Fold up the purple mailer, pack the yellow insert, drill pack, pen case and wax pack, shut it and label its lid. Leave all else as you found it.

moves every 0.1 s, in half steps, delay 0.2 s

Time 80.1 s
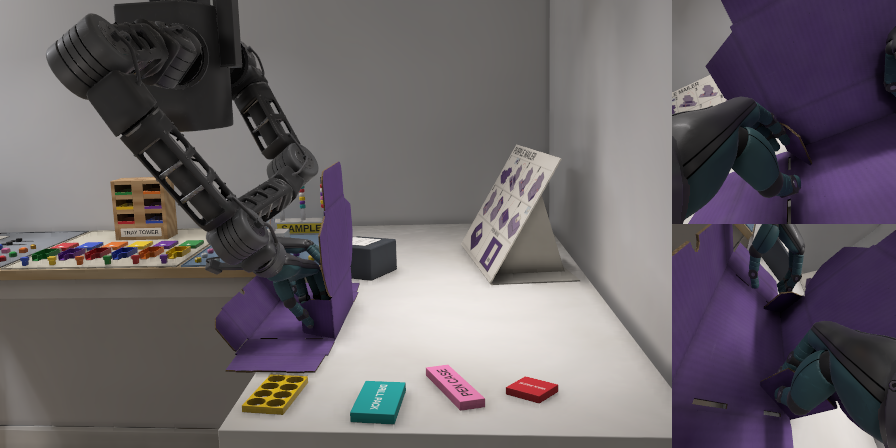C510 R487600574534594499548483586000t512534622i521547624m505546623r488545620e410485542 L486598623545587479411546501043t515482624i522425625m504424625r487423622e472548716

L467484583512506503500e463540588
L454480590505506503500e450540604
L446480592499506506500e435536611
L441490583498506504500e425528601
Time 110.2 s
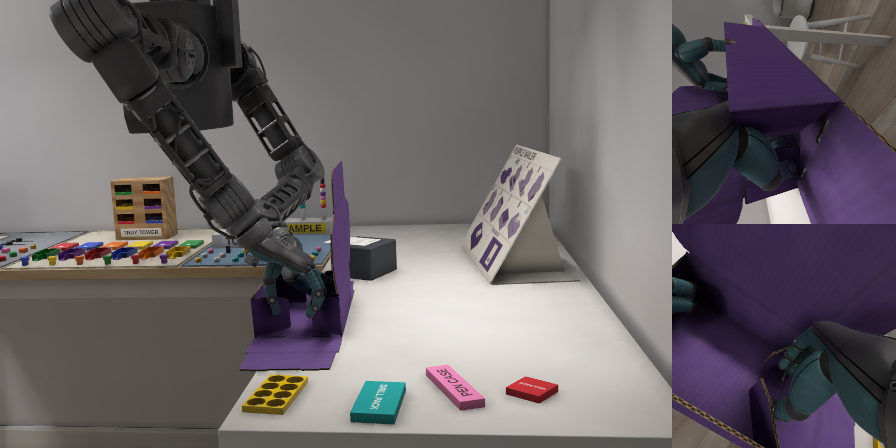C510 R479594574497600507600503497044t514517625i521576625m504576626r488577622e413472542 L493603621578563501503495600000t516465622i521452625m505455623r489457619e476550731

R494504512500500513500t502500500i500501501e570474508
R492506522501498517500t502500500e591468514
R484510531502498524500t502501500e627458531
R475510536501498527500i500499500e641460546
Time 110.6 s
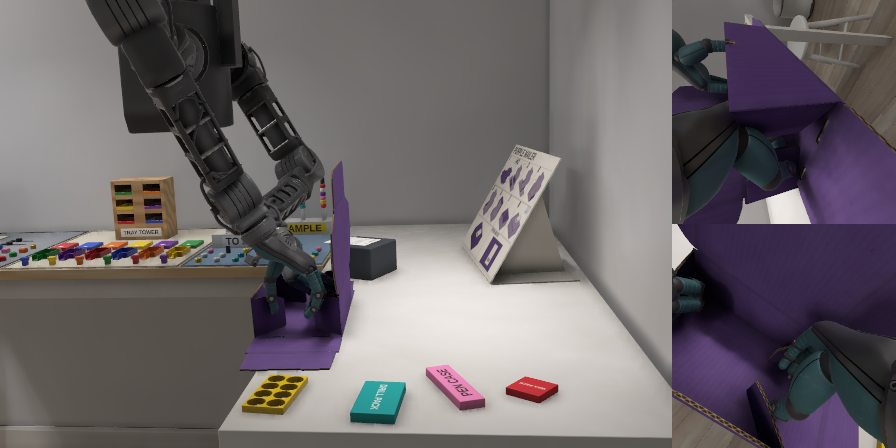C510 R478595576489599507599511498044t514517625i521577626m504576626r488577622e425467543 L493603621578563501503495600000t516465622i521452625m505455623r489457619e476550731

R474508531502498524500e616468546
R481500518501498514500e572478535
R494490502m500500499e528480519
R507476492501500494500e499474508
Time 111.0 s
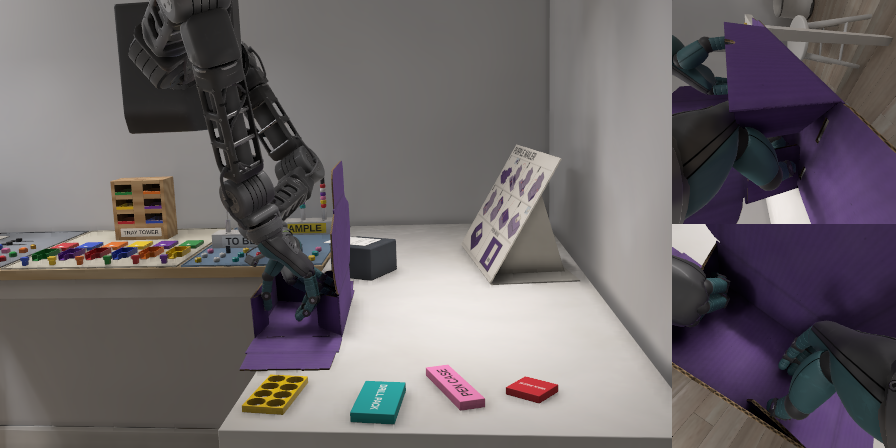C510 R474596582474596507597526500042t515518625i521576626m504576626r488577622e449459550 L493603621578563501503495600000t516465622i521452625m505455623r489457619e476550731

R513458484499502483500e473464501
R513446482499502473500t500498499m500501500e458458498
R508442478499502467500
R501448469500504464500t499498500
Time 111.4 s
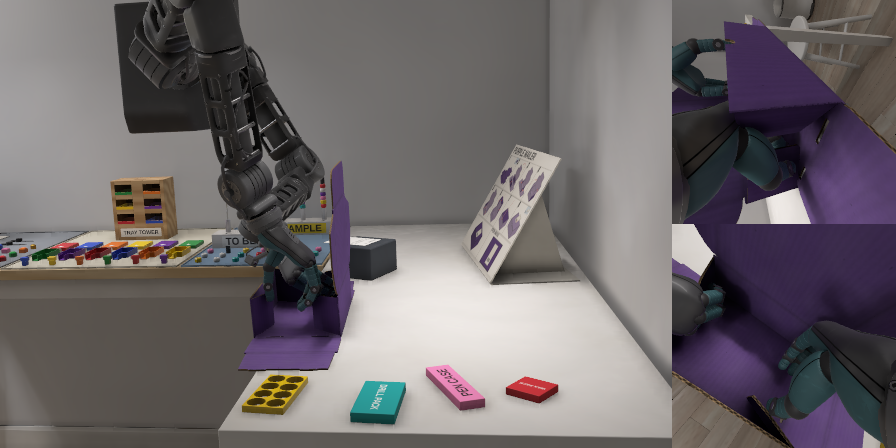C510 R476590581479598507598521499042t516519625i521576626m504575625r488577622e451454552 L493603621578563500504495600000t516465622i521452625m505455623r489457619e476550731

R488464456502506465500t499500500
R477484442507508464500
R468502431508508463500
R460512424508510463500 L495518504
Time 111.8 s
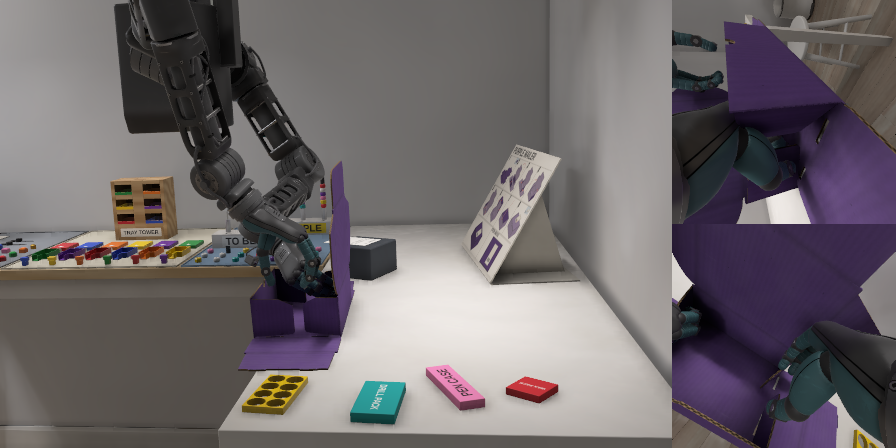C510 R477581574504600508600497496044t515517624i521576626m504576625r488577622e433449549 L493603621578563500504495600000t516465622i521452625m505455623r489457619e476550731

R457518424508510465500 L497512505
R457524424508510465500 L497506505
R458534431510508464500 L495502504
R457544437510508464500 L495500504
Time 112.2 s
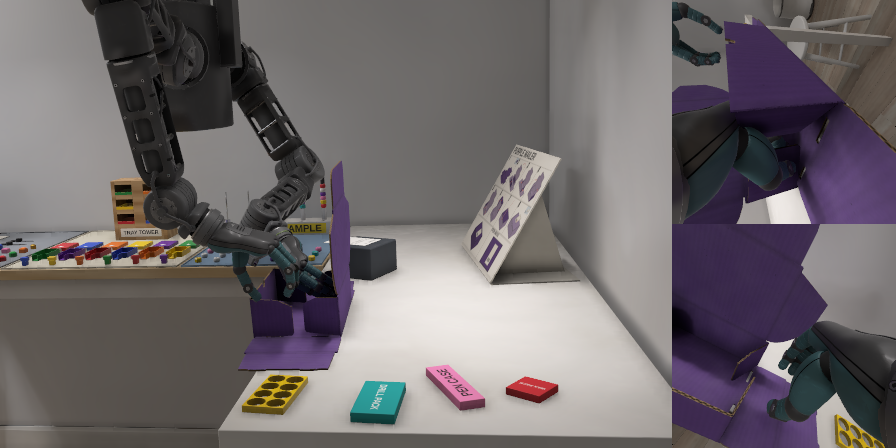C510 R471583559529595513595472488043t515517624i521576626m504576625r488577622e420456545 L493603621578563500504495600000t516465622i521452625m505455623r489457619e476550731

R458554441510510464500
R459558446508512465500 L497504500
R461558452508510468500 L497512500
R468550457506508472500 L497516500
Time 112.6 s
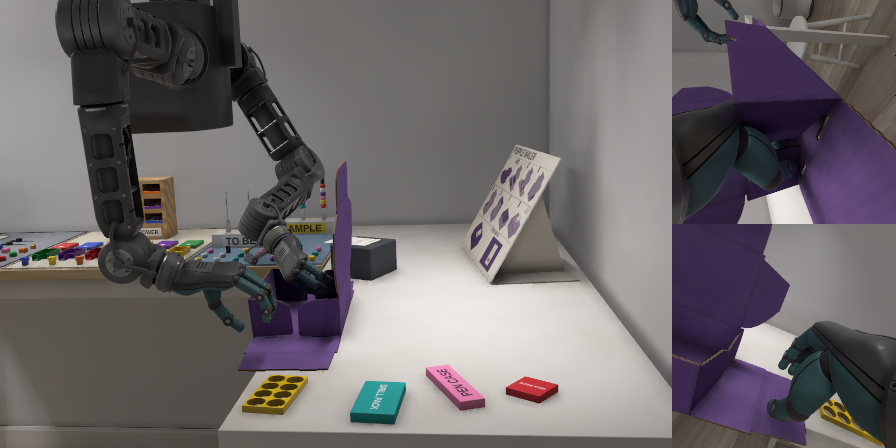C510 R464592546553583517584450480043t515518624i521576626m504576625r488577622e414474542 L492602622578563500504495600000t516465622i521452625m505454623r488456620e476550732

R477536468504506479500 L497522500
R487522480503504488500 L498522501
R493510491501504494500
L497522505
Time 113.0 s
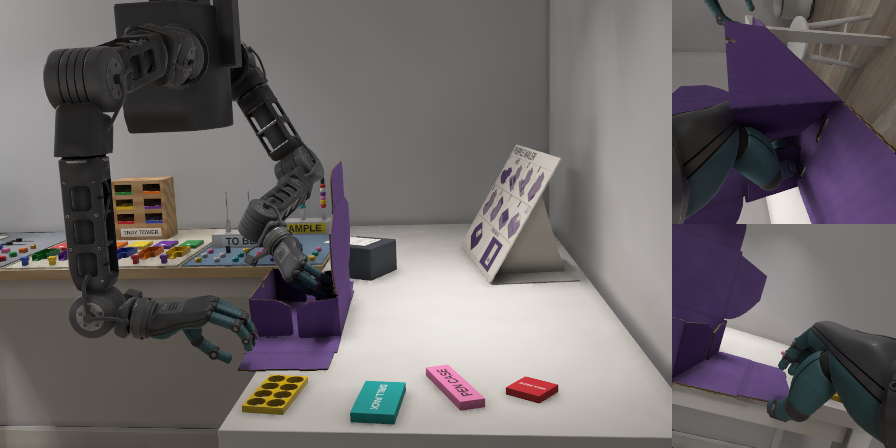C510 R459600539568572517573437474043t515518624i521576626m504576625r488577622e407494543 L492603621578563500504495600000t516465622i521452625m505455623r488457620e476550731

hold
hold
R506508498t500495500i500505499m500505500r500504500
R518518493t500484500i500517499m500517500r500516500
R535522490t500478501i500522500m500522501r500520500
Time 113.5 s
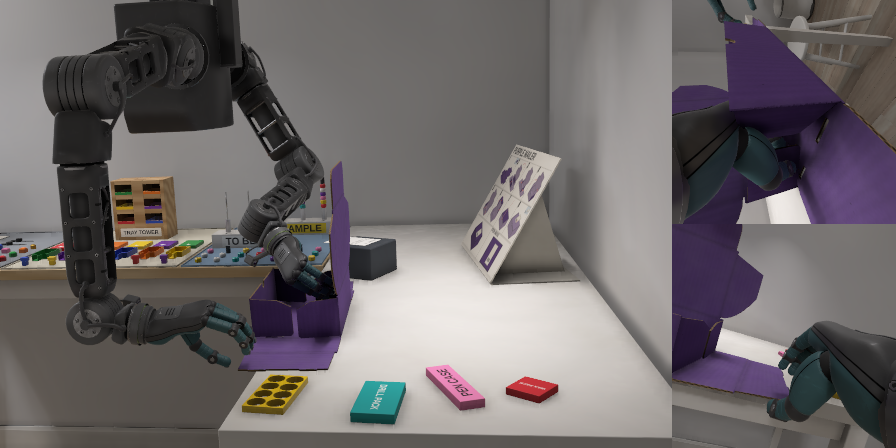C510 R458601538569571517572436472043t515518624i521576626m504576625r488577622e406496544 L492603621578563500504495600000t516465622i521452625m505455623r489457619e475551731

R547518488t500483500m500516500r500516499
R549498491502500499500
R543472493504502499500
R529442497507506499500r500501500
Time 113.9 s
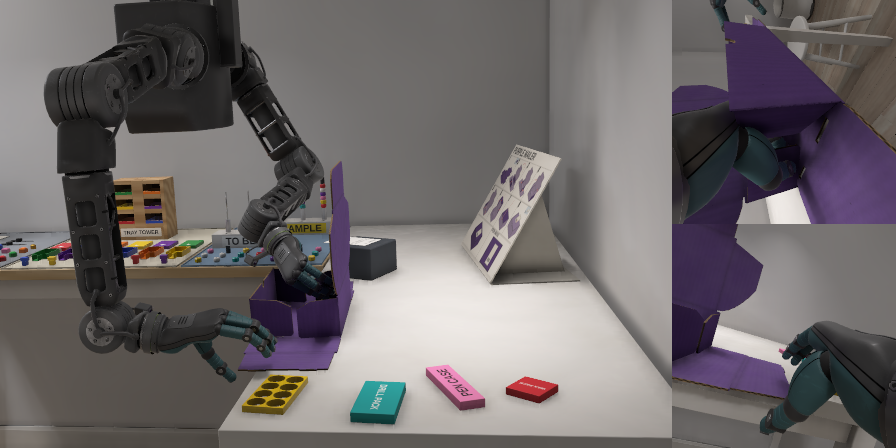C510 R465604536569571517572436472086t515497625i521598626m504597626r488596622e406500545 L492603621578563500504495600000t516465622i521452625m505455623r489457619e475551731

R517422502509508498500
R508412514509508495500
R504412525512510496500t501503501
R502416537512512496500
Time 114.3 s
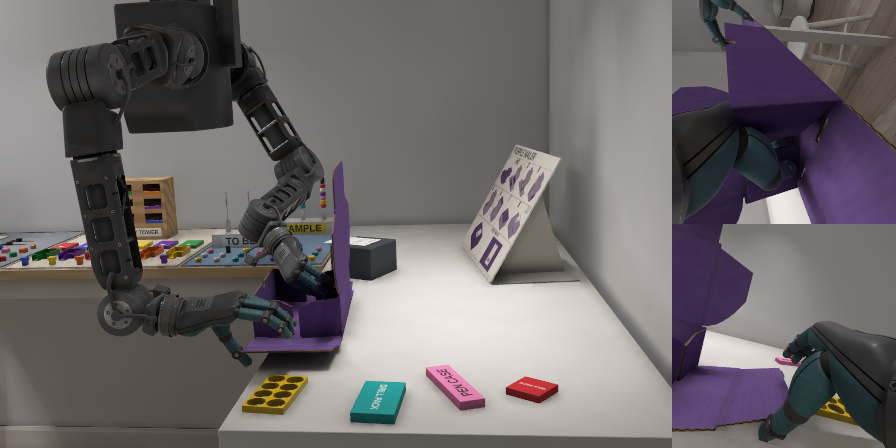C510 R471595536570569517571437468091t514493624i521599626m504599625r488599621e409491542 L493603621578563500504495600000t516465622i521452625m505455623r489457619e475551731

R503424549513510494500t501504501
R502436563513510494500t502505501
R503448572512508496500
R502472573509506498500
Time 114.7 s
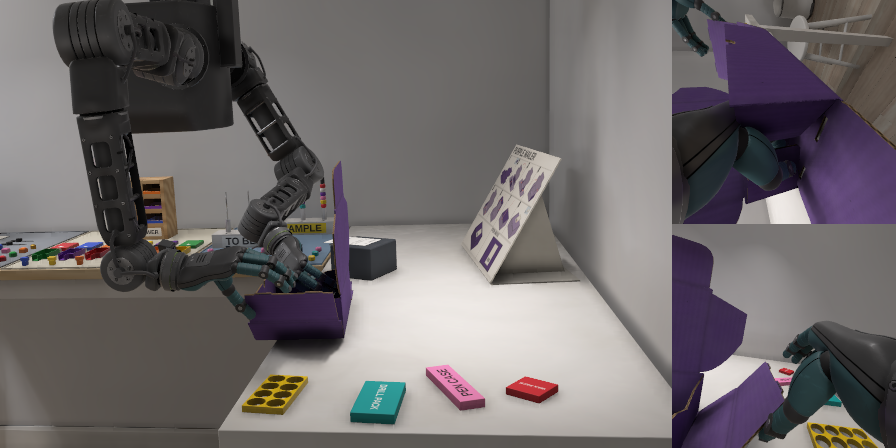C510 R472578542573566517566438458091t514493624i521599626m504599625r488599621e413475542 L493603621578563501503495600000t516465622i521452625m505455623r489457619e475551731

R503500567t502502501
R502536550
R502560534502498499500
R501566520500492503500t502498500
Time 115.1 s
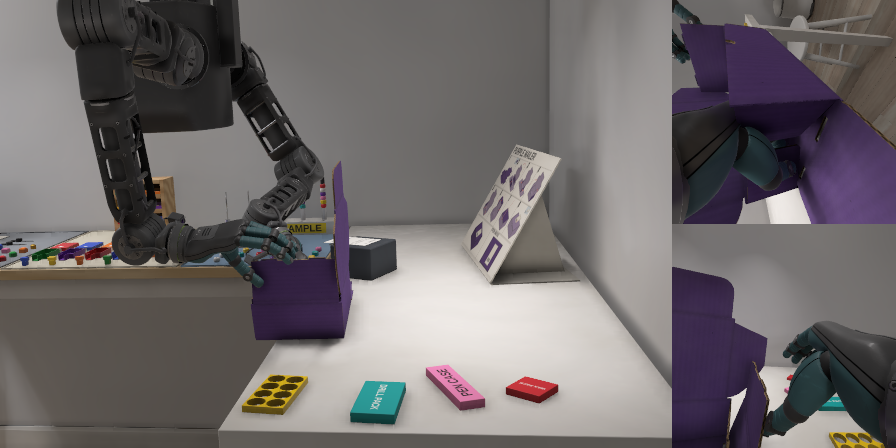C510 R473571556575564518563439451086t514498625i521599626m504599625r488599621e414471542 L493603621578563501503495600000t516465622i521452625m505455623r489457619e475551731

R502556516497484505500t503496499
R504538512493474508500t502493499
R506522513493470508500t503493499
R503510510495474509500t504492499
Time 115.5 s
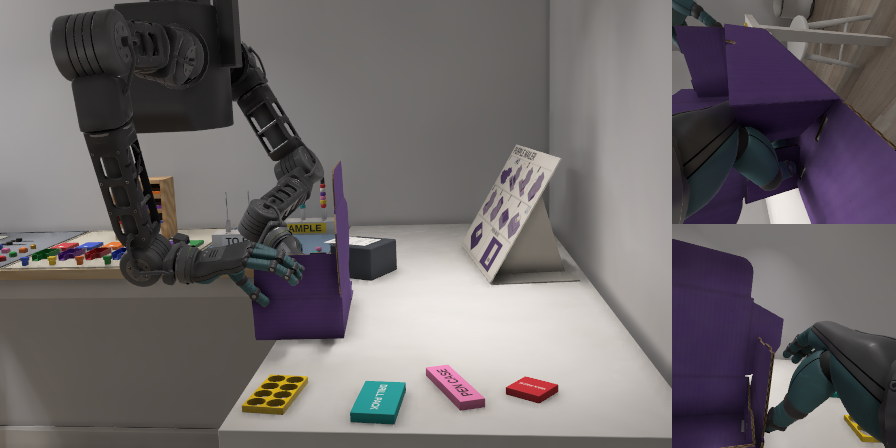C510 R474582561573565521566440456083t514500626i521599626m504599625r488599621e411482542 L493603621578563501503495600000t516465622i521452625m505455623r489457619e475551731

R501506507498484507500t505494499
R498504504498492504500t506494498
hold
hold
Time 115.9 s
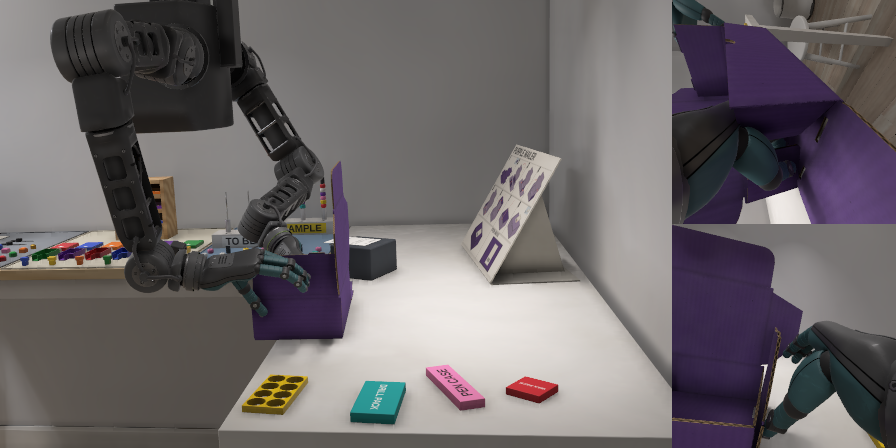C510 R475585563566569530575441469088t513496625i521599626m504599625r488599621e412481541 L492603621578563500503495600000t516465622i521452625m505455623r489457619e475551731

Rt505496499
hold
R498502507497494500500t502513501i500489500m500488500r500488500
R500500510492480499500t501515501
R502498512487470500500t501514500i500490499m500488500r500488500
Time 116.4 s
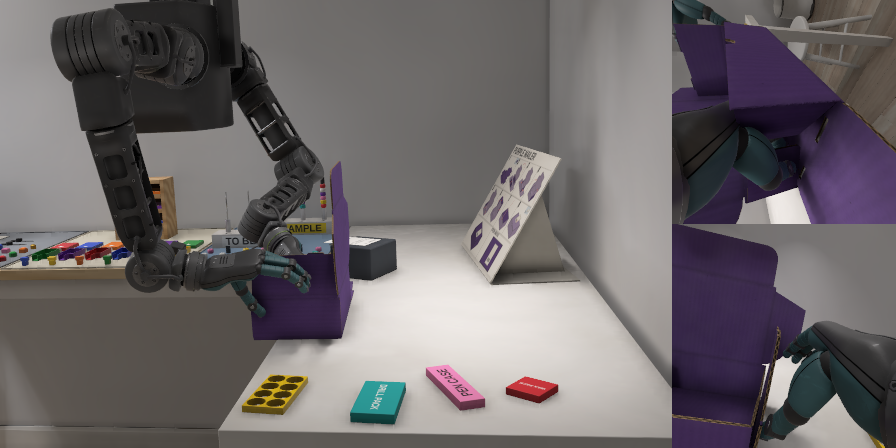C510 R475585563565570531576442472090t514494624i521599626m504599625r488599621e412481541 L492603621578563500504495600000t516465622i521452625m505455623r489457619e475551731

R502498512484466500500t501512500i500490500m500488500r500489500
R497498512482466499500t501501500i500499500m500499500r500495500
R496498514482466499500t501514499i500491500m500496499r500495500
R497498515482466497500t502527495i501483498m500493498r500497500
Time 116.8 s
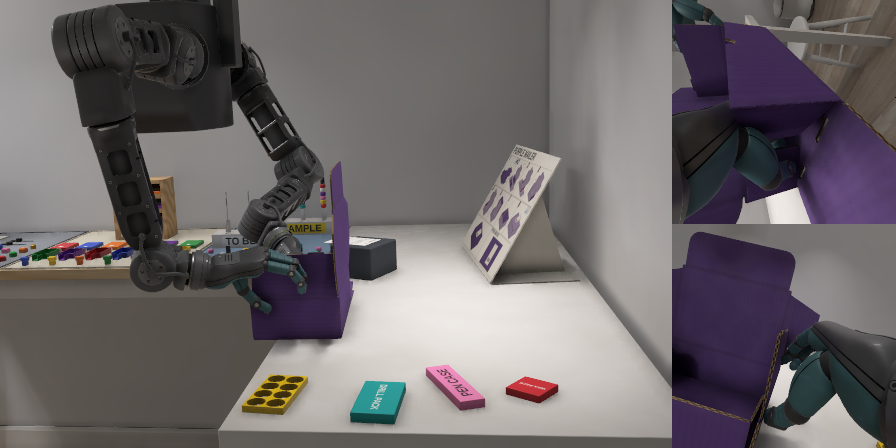C510 R476585565559572536579440490060t515509624i520586625m504583625r488584622e412480541 L492603621578563500504495600000t516465622i521452625m505455623r489457619e475551731

R497502515482466497500t503536491i501477497m500489498
R494504515481466495500t502527492i501479496m500488498
R491506515485472497500t498481504i502504501m500503502
R492508512492484499500i502511502
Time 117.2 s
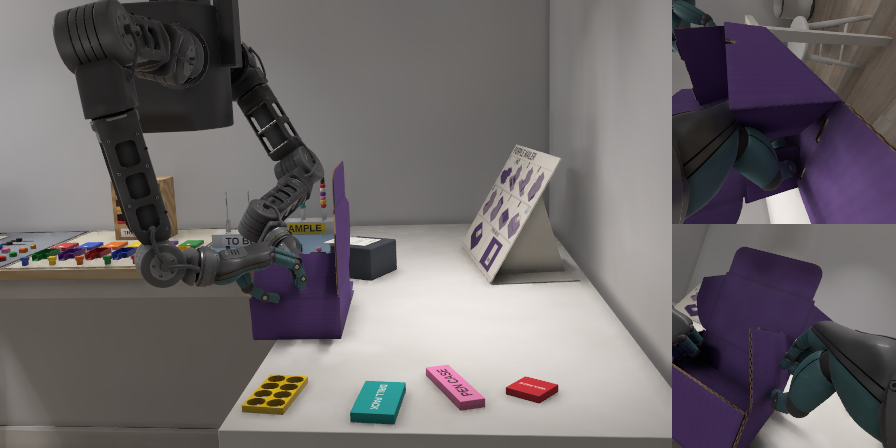C510 R476585567553576538577438516024t517535620i519574624m504575624r488578622e413478541 L492603621578563500504495600000t516465622i521452625m505455623r489457619e475551731

Ri502514503
R499502508500498500500i503511502
Ri503509501
R499502506
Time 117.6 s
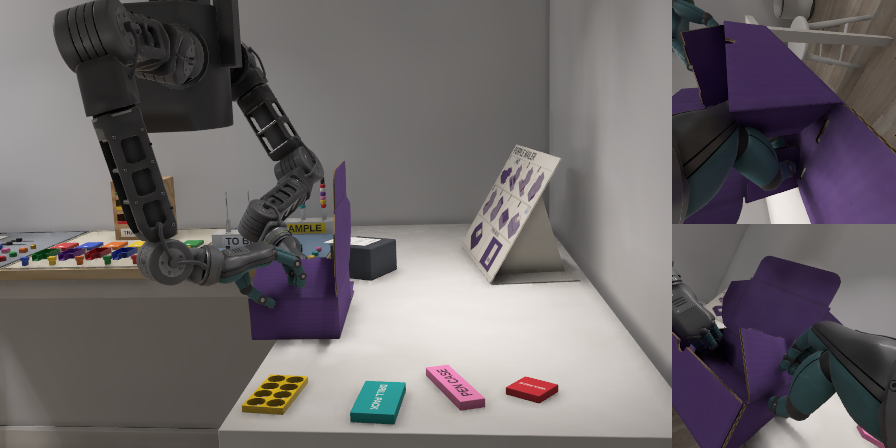C510 R474585568549578539573439530039t515521624i520573625m504577625r488578622e413478541 L492603621578563500504495600000t516465622i521452625m505455623r489457619e475551731

R497502502i502503500 L497500502500500500500
hold
Ri501500500 L498502501
Ri500499500
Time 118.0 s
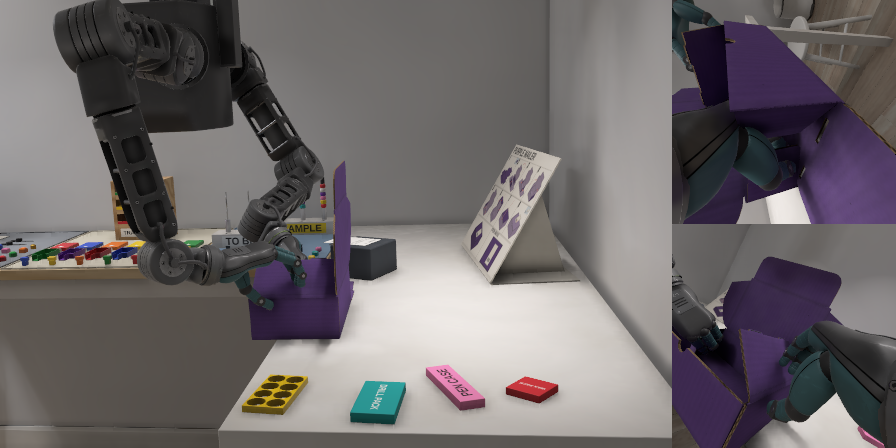C510 R474585568549578539573438531048t515516624i522582626m504578626r488578622e413478541 L492603621577563500504495600000t516465622i521452625m505455623r488457620e475551731

Ri500498500
Ri500497500
Ri500496499 L498510501
Ri500495499 L497520502
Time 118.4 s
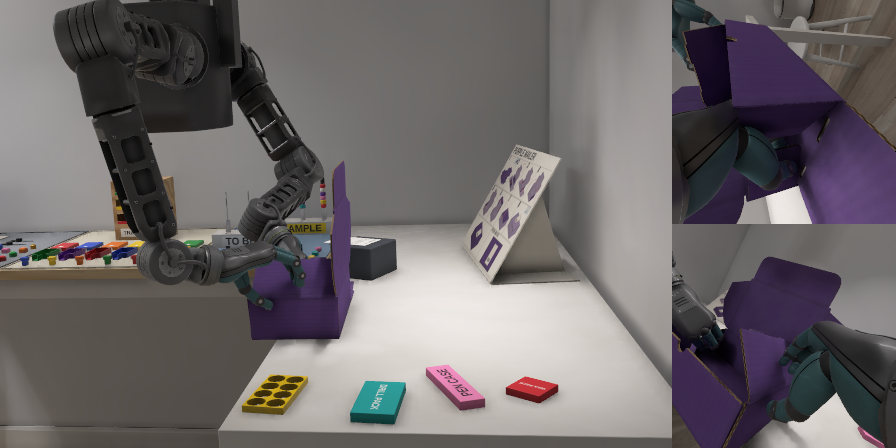C510 R474585568549578540573438531049t515516624i522582626m504578626r488578622e413478541 L492603621578563500504495600000t517465622i521452625m505454623r488457620e476551731

Ri500495499 L497526502
Ri500495500
Ri500495500
Ri500495500 L496524508
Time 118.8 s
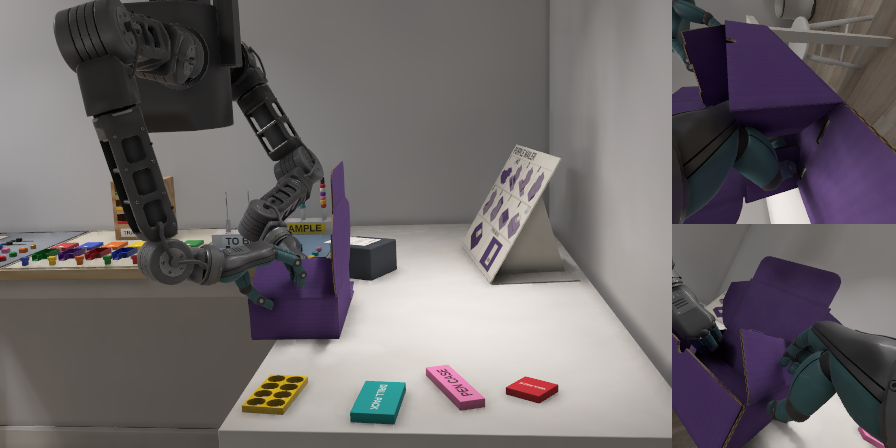C510 R475585568549577540573438530047t515516624i521580625m504578626r488578622e413478541 L492603621578563500504496600000t516465622i521452625m505455623r488457620e475551731

Ri500494500
R497500502500500500500
hold
R497502502
hold
Rt500496500i500501500m500503500r500503500
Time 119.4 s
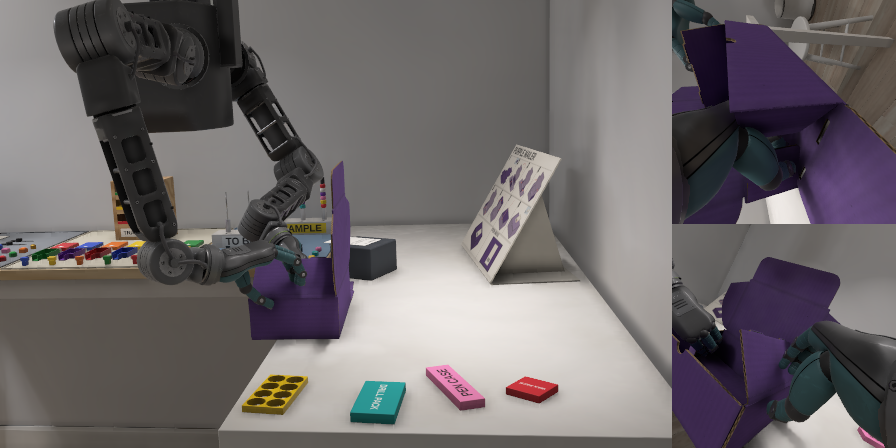C510 R475584568550577540572438530046t515516624i521577625m504578626r488578622e413478541 L492603621577563500504496600000t516465622i521452625m505455623r489457619e475551731

Rt500490500i500509500m500510500r500510500
Ri500511500
R498502501i500511500
Ri501508500
hold
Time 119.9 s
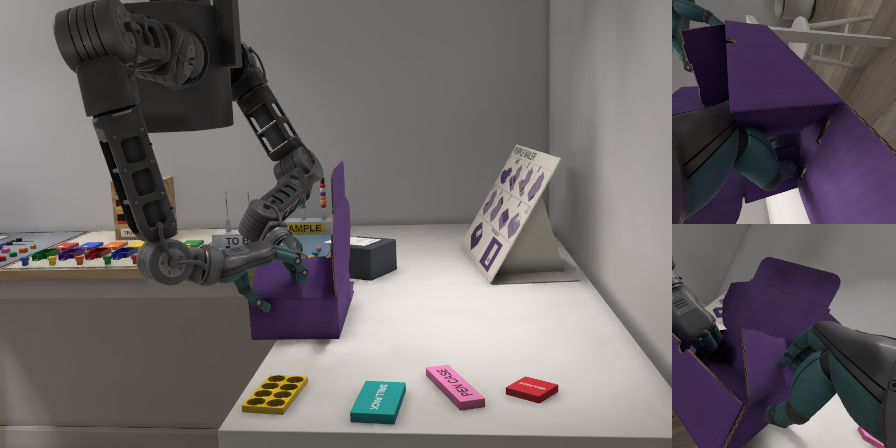C510 R474585568550577540572438530061t514508624i521583625m504586626r488586622e413478541 L492603621577563500504496600000t516465622i521452625m505455623r489457619e475551731

hold
hold
R498502504496494501500t501505500i500499500m500496500r500496500
R499502506492486499500t501506500i500489500m500495500r500495500
R498504510488478497500t500506500i500488500m500495500r500495500
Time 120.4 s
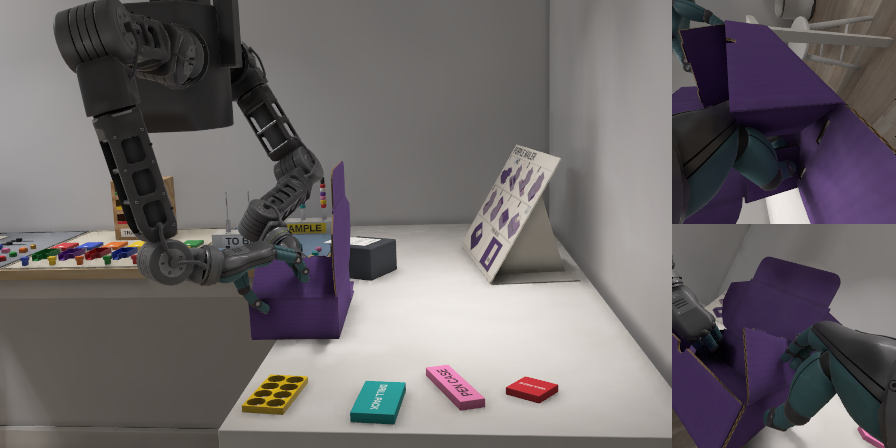C510 R474585568550577540572438530067t514506624i521590625m504588625r488588622e413478541 L492603621577563500504496600000t516465622i521452625m505455623r488457619e475551731

R496506511485472497500t500505500i501489500m500495500r500495500
R493510511483470498500t500504500i501495500m500495500r500495500
R492510509483472498500t500503500i501495500
R490510510486474498500i501498500m500499500
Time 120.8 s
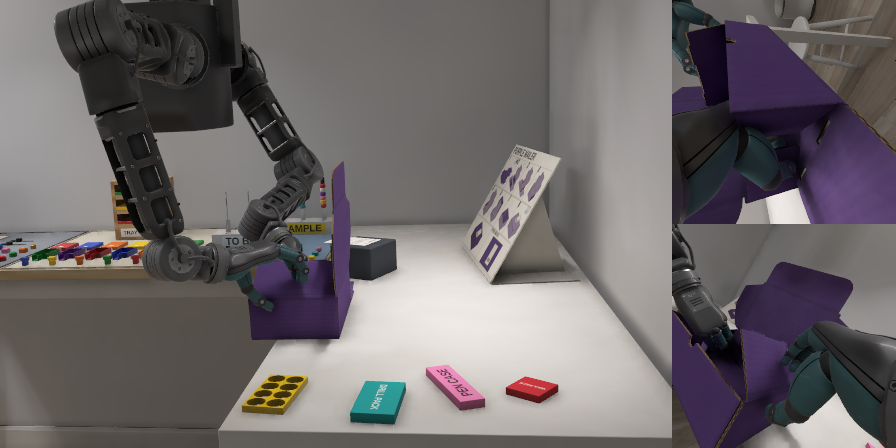C510 R475585569546579540566439544054t515513624i520583625m504582626r488582622e414477541 L492603621577563500504496600000t516465622i521452625m505455623r489457619e475551731

R492508509487476500500t501512499i501492500m500497499
R495506507493484501500t501522496i501486498m500493498
R495504504496492501500t501523495i501484498m500492498
Rt500491501i501498500m500502501
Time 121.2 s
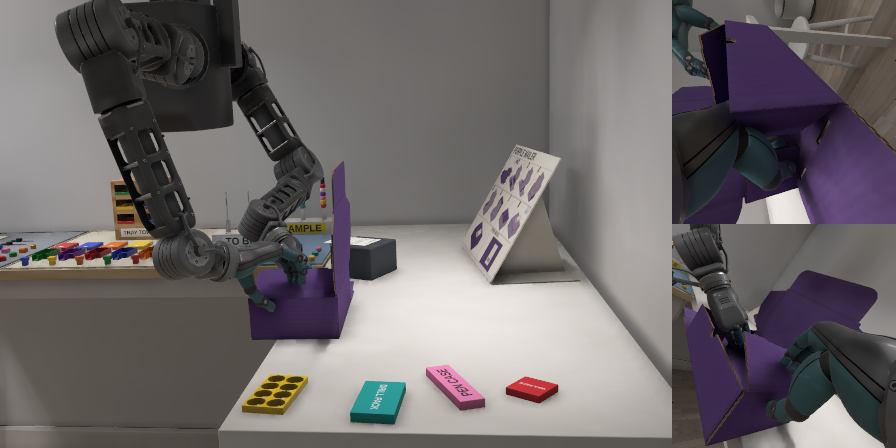C510 R474586570541582540556443560046t515518624i520582625m504578625r488579622e414477541 L492603621577563500504496600000t516465622i521452625m505455623r488457619e475551731

Rt501485502i501503501
Rt501483502i501505501
Rt500494500m500502500
R495504504t500499500i500505501m500502500r500501500
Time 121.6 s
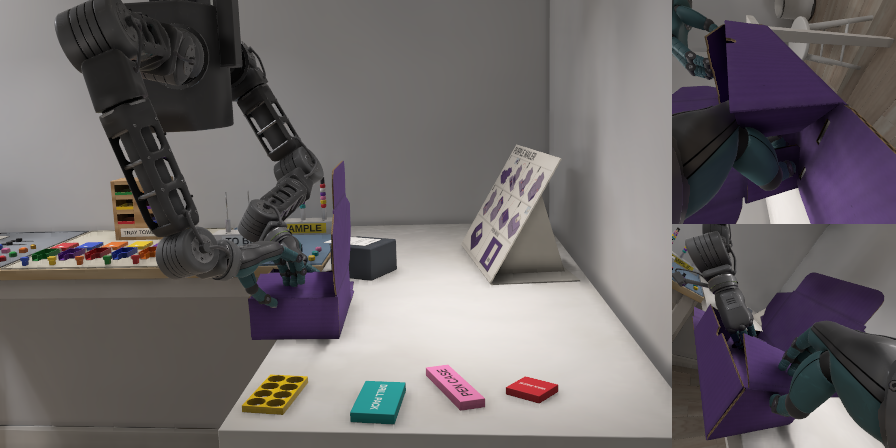C510 R474586570539583540554444563040t515520624i521574625m504576625r488579622e414477541 L492603621577563500504496600000t516465622i521452625m505455623r488457619e475551731

R492504506500502500500i500505501m500502500
R490504510498502501500t500501500
R493508513490492503500i500502500
R496512514484484505500
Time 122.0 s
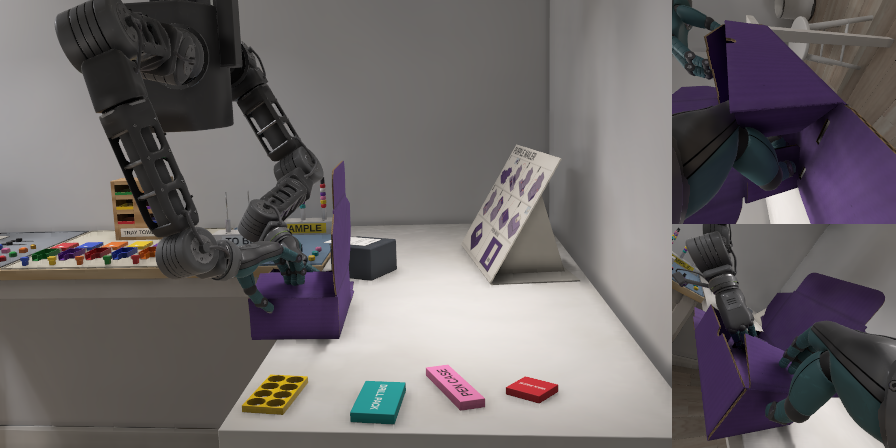C510 R473586570540583539554444563050t515514624i521580626m504578625r488579622e414477541 L492603621577563500504496600000t516465622i521452625m505455623r489457619e475551731

Ri501499499
hold
R497504502498498501500i501498499
Ri501497500
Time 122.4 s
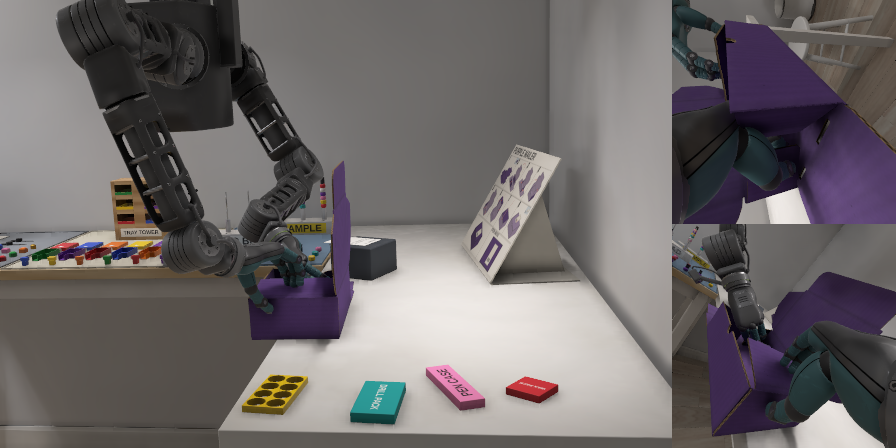C510 R473587572536586536551450570051t515514624i521582626m504579625r488579622e415476541 L492603621577563500504496600000t516465622i521452625m505455623r488457619e475551731

hold
Ri500497500
R495510504494494502500i500496500
R496516508484484505500
